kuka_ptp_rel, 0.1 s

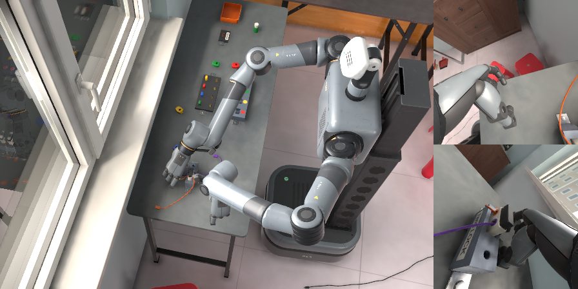R joints 80 14 -95 66 57 -20 17, 645 199 4, 32 7 -94, 29 94 17, 21, tips 17 21 108, 26 71 109, 6 44 73, -13 40 65. L joints 82 92 -95 110 -95 77 -38, 472 321 71, 17 -35 -92, 22 -90 38, 33, tips 17 -13 110, 27 -80 112, 6 -44 75, -13 -40 67. Torso joints 558. Base. Camera 426 1022 1776, 3 -49 -87, -99 -12 3

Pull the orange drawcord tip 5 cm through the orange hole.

R: PTP_REL {A1 0.03, A2 -0.05, A3 -0.05, A4 -0.10, A5 0.18, A6 0.06, A7 -0.12}
R: GRIP(34.5)
L: PTP_REL {A1 -0.01, A2 -0.07, A3 0.00, A4 -0.08, A5 0.01, A6 0.01, A7 -0.02}
L: GRIP(33.4)
